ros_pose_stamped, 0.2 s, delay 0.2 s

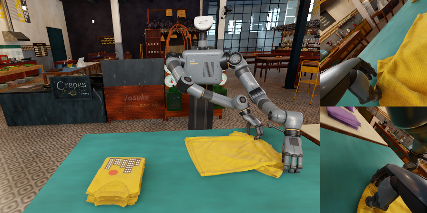R 369 332 823, 0 0 -100, 65 76 0, 39, tips 17 19 124, 26 75 124, 6 75 125, -15 75 121. L 659 408 822, 1 -1 -100, -99 12 -1, 40, tips 17 -19 124, 26 -75 125, 6 -75 125, -15 -75 121. Base. Camera 1487 41 1367, -92 -24 -32, -24 97 -3
right_pose: {position: {x: 0.3691, y: 0.3318, z: 0.8232}, orientation: {x: -0.349, y: -0.937, z: -0.002, w: 0.001}}
right_gripper: {position: 0.0394}
right_thumb: {thumb_x: 0.0170, thumb_y: 0.0188, thumb_z: 0.1235}
right_index: {index_x: 0.0261, index_y: 0.0746, index_z: 0.1245}
right_middle: {middle_x: 0.0056, middle_y: 0.0748, middle_z: 0.1247}
right_ring: {ring_x: -0.0151, ring_y: 0.0747, ring_z: 0.1209}
left_pose: {position: {x: 0.6595, y: 0.4077, z: 0.8219}, orientation: {x: -0.662, y: 0.750, z: -0.006, w: 0.001}}
left_gripper: {position: 0.0395}
left_thumb: {thumb_x: 0.0169, thumb_y: -0.0187, thumb_z: 0.1238}
left_index: {index_x: 0.0260, index_y: -0.0745, index_z: 0.1249}
left_middle: {middle_x: 0.0056, middle_y: -0.0750, middle_z: 0.1247}
left_ring: {ring_x: -0.0151, ring_y: -0.0754, ring_z: 0.1213}
base: {forward: 0.0000, left: 0.0000, turn_left: 0.000}

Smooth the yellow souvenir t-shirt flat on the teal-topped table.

right_pose: {position: {x: 0.3667, y: 0.3295, z: 0.8433}, orientation: {x: -0.335, y: -0.942, z: -0.002, w: 0.001}}
right_gripper: {position: 0.0274}
right_thumb: {thumb_x: 0.0175, thumb_y: 0.0307, thumb_z: 0.1215}
right_index: {index_x: 0.0255, index_y: 0.0691, index_z: 0.1240}
right_middle: {middle_x: 0.0056, middle_y: 0.0714, middle_z: 0.1242}
right_ring: {ring_x: -0.0141, ring_y: 0.0687, ring_z: 0.1209}
left_pose: {position: {x: 0.6614, y: 0.4062, z: 0.8401}, orientation: {x: -0.661, y: 0.750, z: -0.013, w: 0.017}}
left_gripper: {position: 0.0289}
left_thumb: {thumb_x: 0.0174, thumb_y: -0.0281, thumb_z: 0.1223}
left_index: {index_x: 0.0255, index_y: -0.0689, index_z: 0.1239}
left_middle: {middle_x: 0.0056, middle_y: -0.0720, middle_z: 0.1242}
left_ring: {ring_x: -0.0141, ring_y: -0.0683, ring_z: 0.1213}
